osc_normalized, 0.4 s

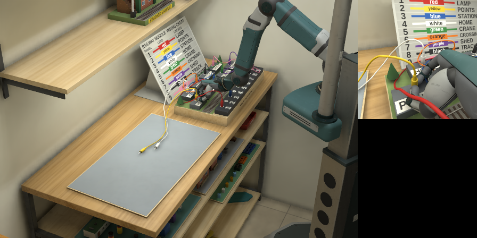R 557 291 888, 18 61 -77, 98 -20 8, 1, tips 19 35 106, 19 56 108, 7 45 62. Base. Camera -1199 1541 2102, 71 -47 -52, -55 -84 0

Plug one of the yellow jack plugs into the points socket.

[-0.003, 0.010, -0.020, 0.000, 0.000, 0.000, 1.00, 0.000, 0.000, 0.000, 0.000, 0.000, 0.000, 0.000, 0.000, 0.000, 0.000, 0.000, 0.000]
